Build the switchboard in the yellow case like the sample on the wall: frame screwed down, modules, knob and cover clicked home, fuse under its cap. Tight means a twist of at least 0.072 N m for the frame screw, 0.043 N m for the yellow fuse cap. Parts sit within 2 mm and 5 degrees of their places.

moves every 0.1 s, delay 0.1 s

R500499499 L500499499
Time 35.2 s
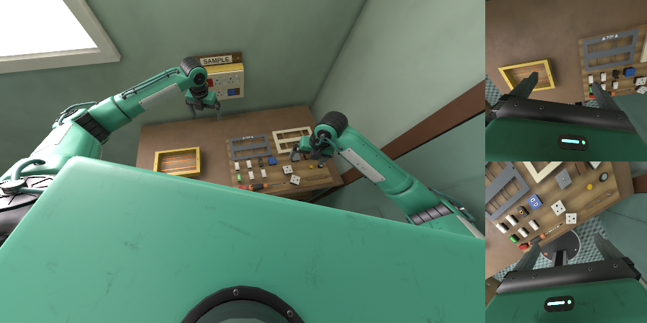C564 R565650325500600499598500480110e630613262 L459641377501600500598499479110e383594322 E512564

B499502504
B498506513
B496511525
B493516537
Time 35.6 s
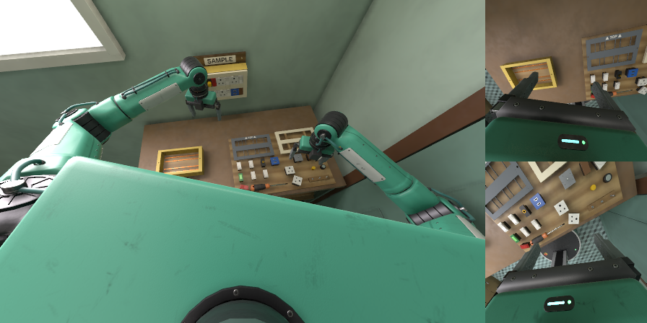C564 R564650325500600499598500480110e630613261 L459641377500600500598500479110e384594323 E512564

B491521549
B489525558
B487529565
B486531570
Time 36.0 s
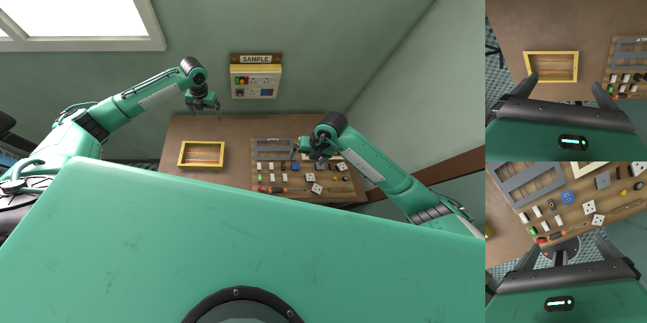C564 R564650325500600499598500480110e632613259 L459641376501600500598499479110e387594324 E512564

B486531573
B486532575
B486531573
B486529568
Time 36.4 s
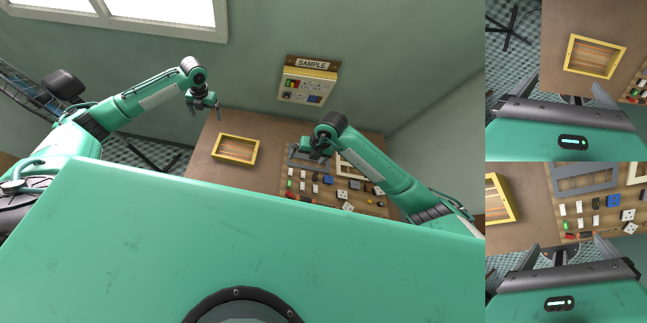C564 R565650325500600499598499480110e630613262 L459641376501600500598499479110e384594321 E512564

B488527561
B490524554
B492519544
B494513532
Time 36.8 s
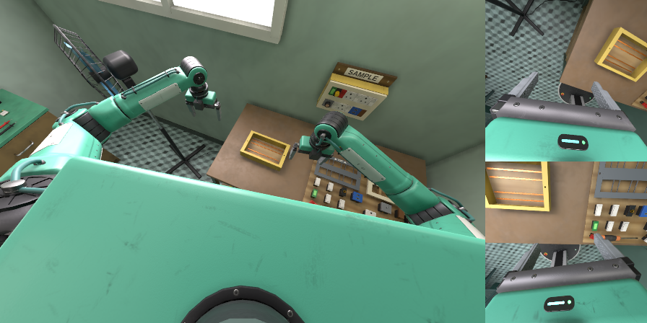C564 R565650325501600499598499480110e631613262 L460641377501600500598499479110e385594322 E512564

B497508520
hold
hold
hold
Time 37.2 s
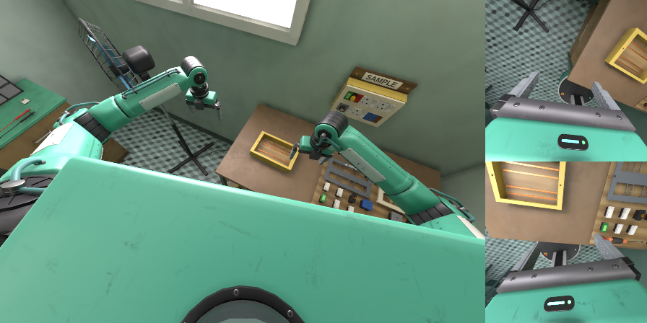C564 R565650325500600499598499480110e630613262 L460641377501600500598499479110e384594322 E512564

hold
hold
hold
L500499499
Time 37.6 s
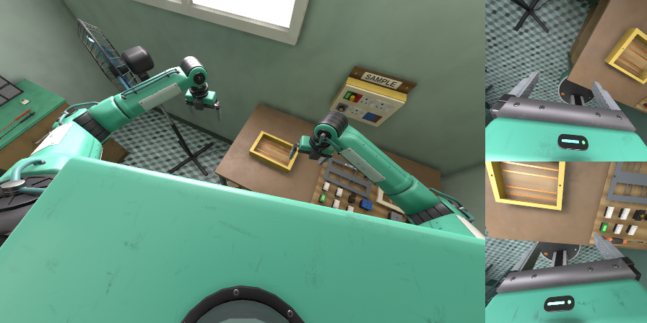C564 R565650325500600499598499480110e630613263 L459641377501600500598499479110e384594322 E512564

R501499499e500503503 Le502503502
Re500505504 L501498499e502505503
Re500507504 Le501506503
Re500508505 Le501507503
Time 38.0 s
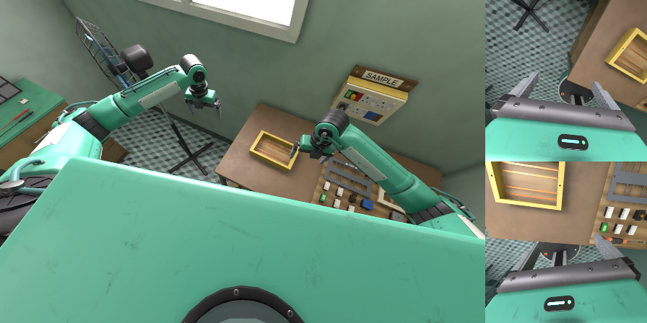C564 R565648325500600499598499480110e630612263 L459639377501600500598499479110e383593322 E512564

Re500510506 Le502510504
Re500511506 Le502511504
Re499513507 Le502511504
R500498499e499514508 Le502512505
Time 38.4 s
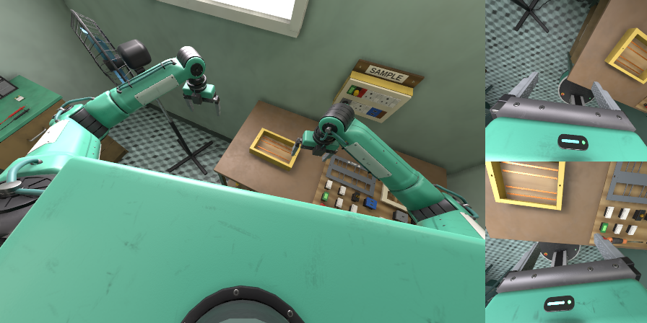C564 R565642325500600499598500480110e631610265 L459633377501600500598499479110e383591323 E512564

Re500514509 Le502513505
Re500514509 Le502513505
Re499514509 Le503513506
Re499514509 Le503513506
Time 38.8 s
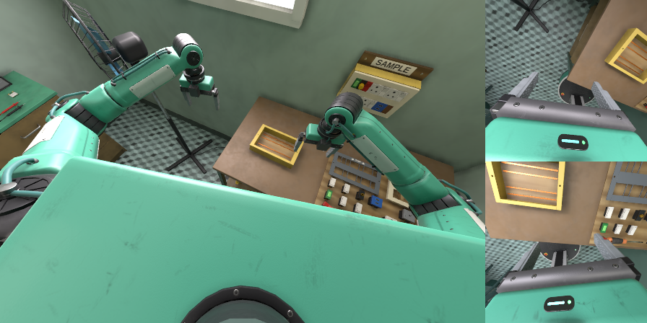C564 R565633325500600499598500480110e631608268 L459624377501600500598499479110e383587325 E512564

Re499513510 Le503514506
Re502510510 Le504513506
Re505505511 Le504513506
R500500498e506502511 Le504513506
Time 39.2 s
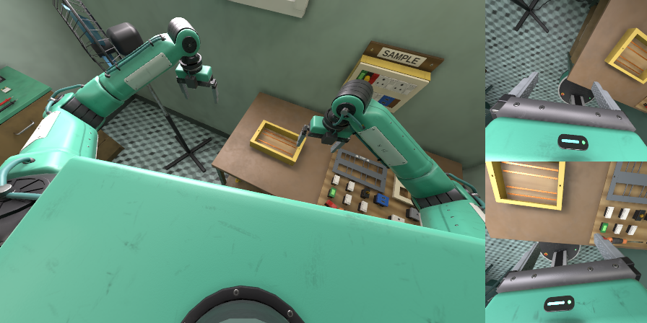C564 R565624326500600500598500480110e631604272 L459615377501600500598499479110e384584327 E512564

Re505503510 Le504513506
Re504503510 Le504513506
Re504502508 L500499499e504511505
Re503501506 Le504509504
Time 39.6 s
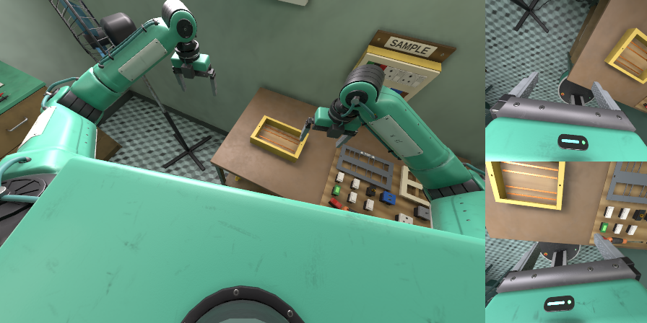C564 R565614325500600499598499480110e634596277 L459605377501600500598499479110e385581329 E512564

Re502501505 Le503507504
R500500499 L500500499
Re501501503 Le502504502
R500500499
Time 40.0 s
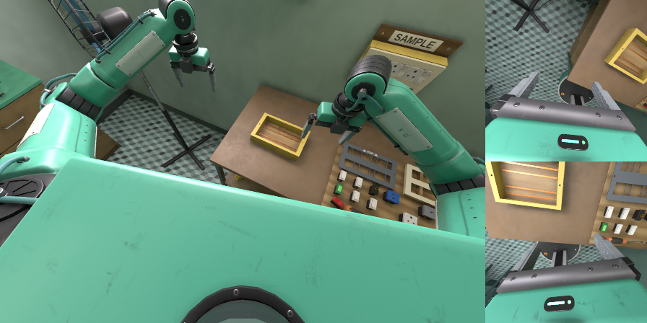C564 R565611325500600499598500480110e635593279 L459602377501600500598499479110e385580330 E512564

hold
hold
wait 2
E488495
E461484
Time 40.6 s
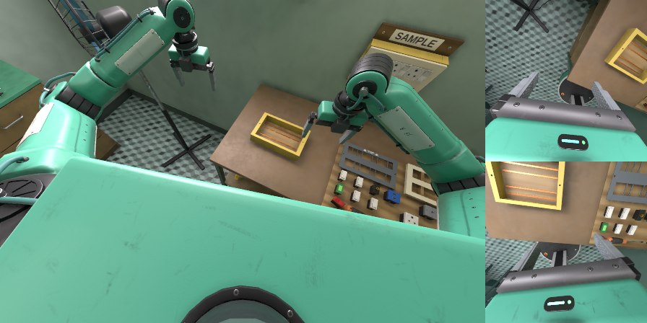C564 R565610325500600499598500480110e635592279 L459601377501600500598499479110e385580330 E512564

E428470
E402459
E391455
E400459
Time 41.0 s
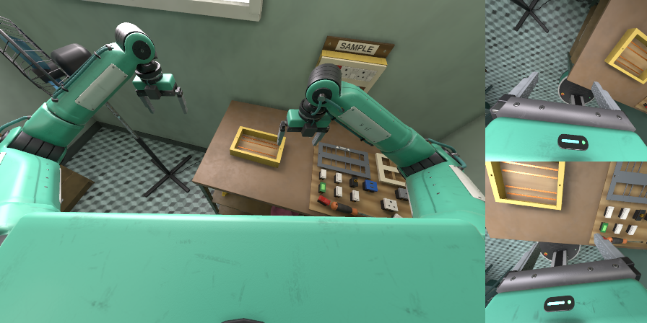C558 R540612337501600499600500505110e620594309 L425603360501600500600499504110e365581296 E498558

E428470
hold
hold
hold
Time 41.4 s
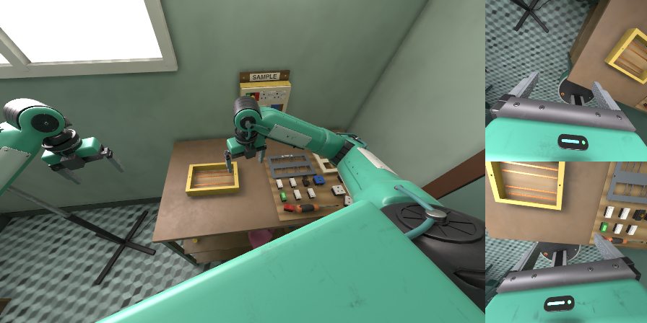C549 R500615342501600500592500540110e584597345 L384606323500600501592499540110e351584241 E477549

hold
hold
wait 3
R499500497499501501500
R497500494497502502500e501498501
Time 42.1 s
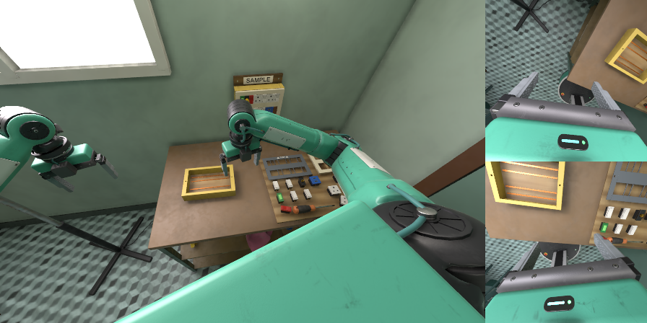C549 R499615342501600499591500541110e583597346 L383606321500600501591499541110e351584240 E476549

R495500491495502503500e502496502
R494500488493504504500e503496501
R492500485490506505500e504495501
R489499481488507506500e506494501
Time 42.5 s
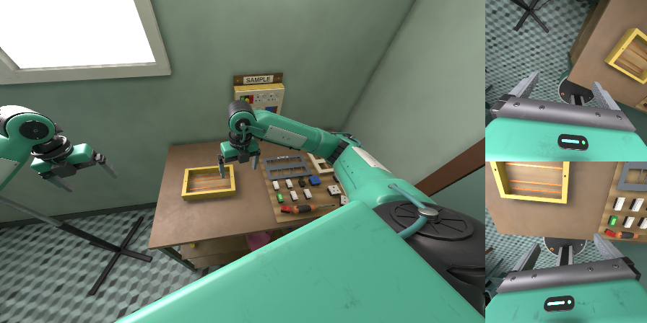C549 R496615338495599490593508536110e584596346 L383606321500600501591499541110e351584240 E476549

R488497477485509507500e507495500
R486494474482512507500e508492501
R485491473480514507500e509491501
R484486472477516506500e510491500
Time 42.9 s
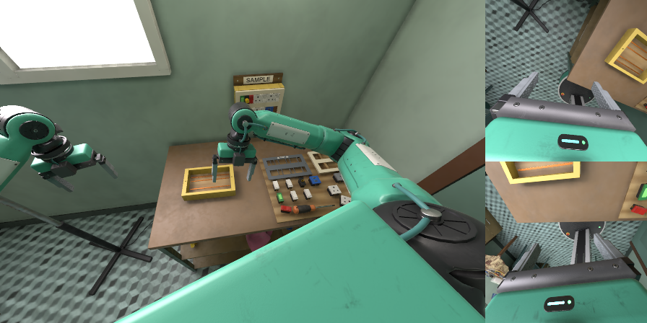C549 R489613326480592466596525513110e588591346 L383606321500600501591499541110e351584240 E476549

R483481471472519505500e510491499
R481476474469522504500e512490499
R479470478466525502500e513490499
R478464484463527500500e513488499
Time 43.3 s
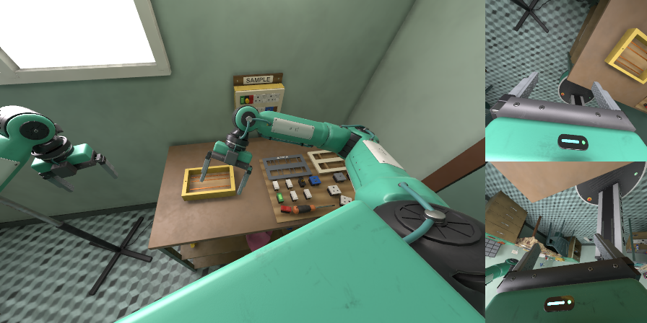C549 R480603315460568438591525468110e593587346 L383606321500600501591499541110e351584240 E476549

R477460493460529498500e513488498
R477457504457530496500e514489497
R477457516455532494500e513487497
R477459530452533492500e515489496
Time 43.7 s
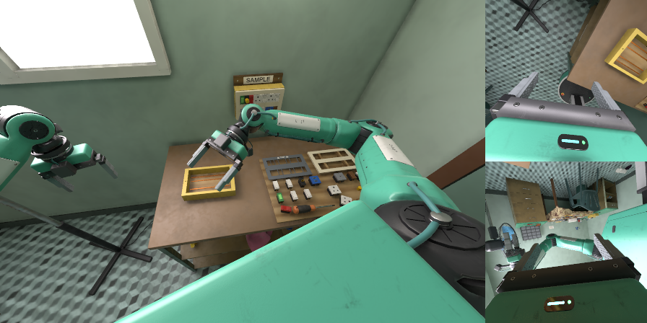C549 R469585316432529433565484426110e599580345 L383606321500600501591499541110e351584240 E476549

R480464545449534491500e515489495
R484473558447535490500e516490494
R491483569445536490500e515489494
R500496576444536491500e516489493
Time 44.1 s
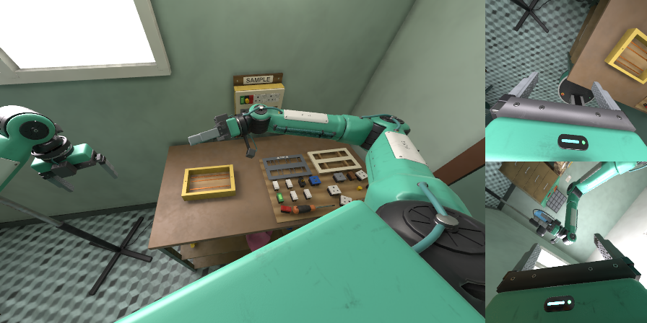C549 R462573341405500468520419444110e606575343 L383606321500600501591499541110e351584240 E476549

R509509581444537491500e514490493
R519522580444537492500e514490493
R531534575445537493500
R542546568446538494500
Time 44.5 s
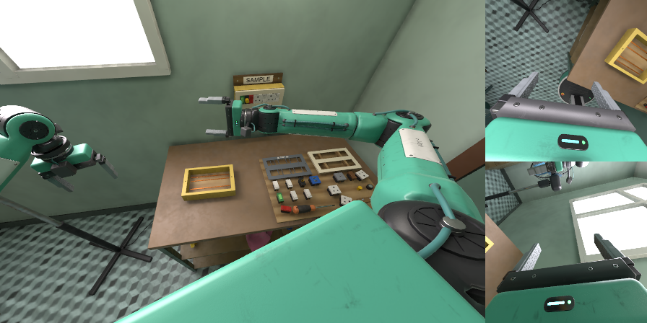C549 R470582376403509522497403524110e613569339 L383606321500600501591499541110e351584240 E476549

R551553557448539494500
R558558544450539494500
R565558531453539494500e513490491
R569557517457539494500e512491491
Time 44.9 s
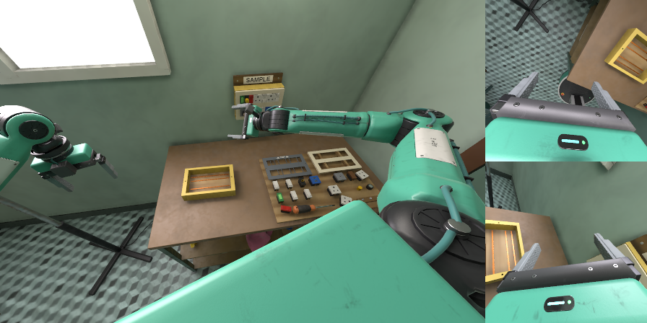C549 R495607397429547553524446581110e619566335 L383606321500600501591499541110e351584240 E476549

R572552504460539494500e512492490
R572547493463537493500e513493489
R570540485467535493500e512493489
R564532478470533493500e511496489
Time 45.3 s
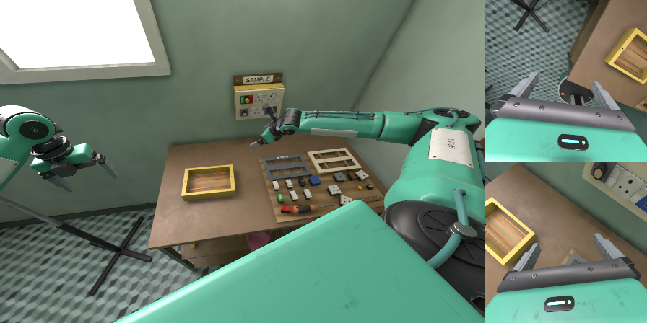C549 R526628396465582546567488573110e626562329 L383606321500600501591499541110e351584240 E476549

R558525473473531493500e511496489
R552520471476528493500e510495490
R544515470479524493500e506496493
R536510471481520494500
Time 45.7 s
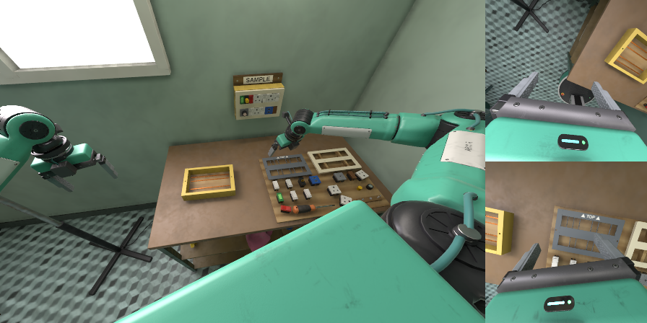C549 R549638384489597522591501541110e631560323 L383606322500600501591499541110e350584240 E476549

R530506474484517495500
R523503478487514495500
R517502482490510496500
R512501486493507497500
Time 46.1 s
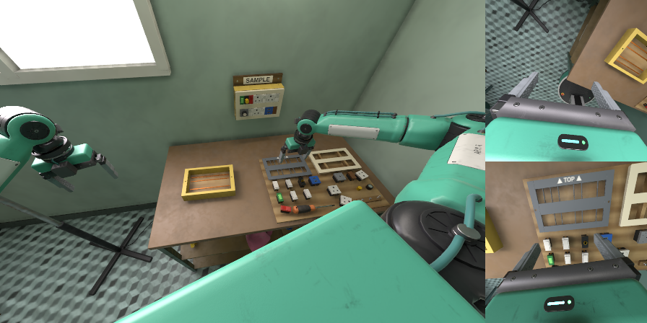C549 R559640375498600505598501521110e633560321 L383606322500600501591499541110e350584240 E476549

R507499492496504498500
R502499496
hold
hold
hold
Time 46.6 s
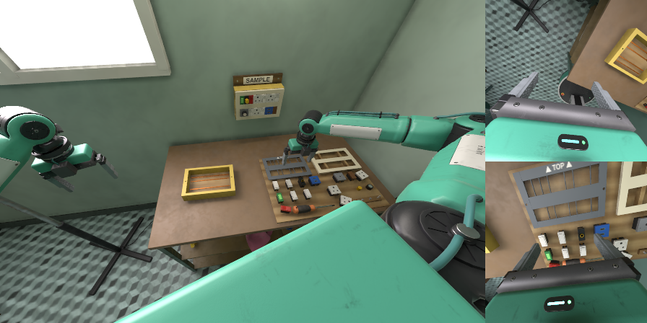C549 R561641372500600500599500516110e634560320 L383606322500600501591499541110e350584240 E476549

hold
hold
R499498498
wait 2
R500498499
hold
